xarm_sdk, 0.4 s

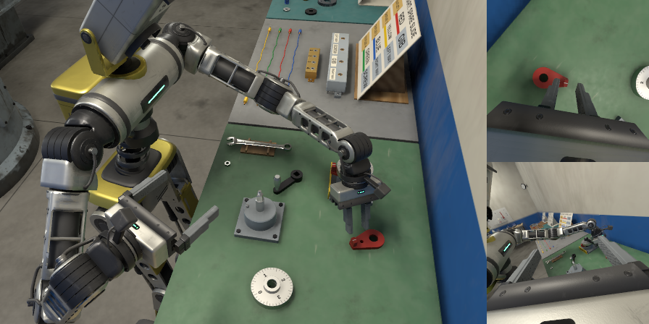R 337 -274 1254, 29 96 -7, 95 -29 -8, 110. L 619 2 945, 23 -29 -93, -78 -63 0, 32. Base. Camera 614 -645 1780, -29 64 -71, 93 37 -4
right.set_servo_cartesian([336.8, -273.7, 1253.7, -132.7, -84.1, 25.9])
right.set_gripper_position(850)
left.set_servo_cartesian([619.3, 1.6, 945.3, 179.8, -21.6, -51.2])
left.set_gripper_position(247)
base.move(0.0, 0.0, 0.0)

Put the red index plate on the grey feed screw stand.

right.set_servo_cartesian([336.7, -273.6, 1253.8, -132.6, -84.1, 25.8])
left.set_servo_cartesian([620.1, 0.6, 941.3, 179.9, -21.8, -51.1])
